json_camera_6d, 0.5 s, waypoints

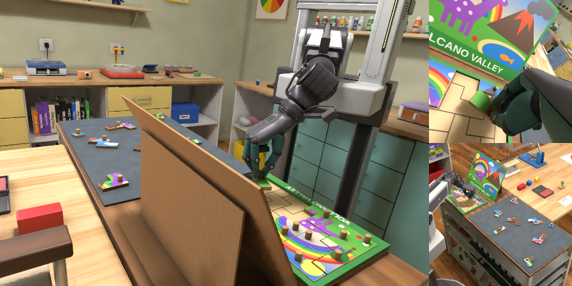R 104 63 676, -9 94 32, -96 0 -26, 4, tips 15 39 122, 24 60 122, 6 56 123, -8 30 72, -17 31 64. Base. Camera 360, 9 -94 -34
{"arm": {"position": [0.104, 0.063, 0.676], "rotation": [0.250, 0.332, -0.909, -0.964, 0.003, -0.265], "gripper": 0.004, "thumb": [0.015, 0.039, 0.122], "index": [0.024, 0.060, 0.122], "middle": [0.006, 0.056, 0.123], "ring": [-0.008, 0.030, 0.072], "little": [-0.017, 0.031, 0.064]}, "base": [0.000, 0.000, 0.000]}

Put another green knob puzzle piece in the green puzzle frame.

{"arm": {"position": [0.157, 0.070, 0.669], "rotation": [-0.336, 0.276, -0.900, -0.938, -0.190, 0.291], "gripper": 0.000, "thumb": [0.015, 0.044, 0.120], "index": [0.023, 0.056, 0.121], "middle": [0.006, 0.055, 0.122], "ring": [-0.008, 0.030, 0.072], "little": [-0.017, 0.031, 0.065]}, "base": [0.000, 0.000, 0.000]}
